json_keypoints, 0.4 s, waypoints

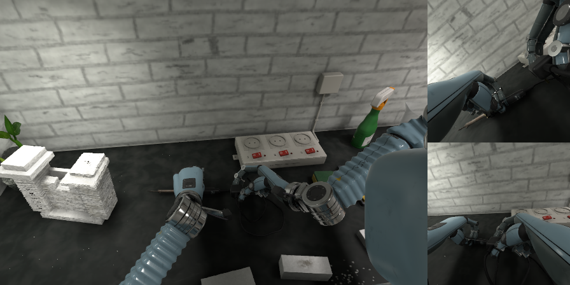R 528 122 69, -3 70 -71, 100 -4 -8, 34, tips 16 66 127, 26 118 128, 7 114 128, -10 64 57, -22 62 51. L 588 243 24, 21 -6 -98, -98 3 -21, 12, tips 16 -72 126, 25 -100 127, 7 -102 127, -10 -65 58, -22 -63 51. Camera 79 249 642, 76 -8 -65, -11 -99 0
{"right": {"points": [531.4, 37.9, 154.8, 501.0, 123.0, 71.4, 554.9, 121.1, 67.3], "thumb": [16.5, 65.6, 126.7], "index": [25.5, 117.8, 127.7], "middle": [6.8, 114.5, 127.6], "ring": [-9.9, 64.5, 57.5], "little": [-22.0, 62.2, 51.1]}, "left": {"points": [563.0, 249.7, 141.0, 572.6, 243.3, 20.5, 604.0, 242.4, 27.3], "thumb": [15.7, -72.3, 126.1], "index": [25.4, -100.1, 127.0], "middle": [7.4, -101.8, 127.2], "ring": [-10.1, -64.7, 57.6], "little": [-22.3, -63.0, 51.0]}}

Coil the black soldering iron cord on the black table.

{"right": {"points": [560.9, 21.8, 122.1, 523.8, 116.4, 55.5, 562.2, 121.9, 53.2], "thumb": [17.0, 77.8, 124.7], "index": [24.3, 106.3, 125.7], "middle": [6.3, 105.2, 125.2], "ring": [-10.1, 64.7, 57.1], "little": [-21.1, 61.9, 51.2]}, "left": {"points": [555.2, 245.7, 136.6, 576.5, 240.8, 18.2, 595.9, 241.9, 23.4], "thumb": [18.3, -88.5, 119.9], "index": [23.8, -89.5, 123.8], "middle": [5.9, -91.6, 123.6], "ring": [-10.0, -64.7, 57.8], "little": [-21.7, -62.9, 50.9]}}
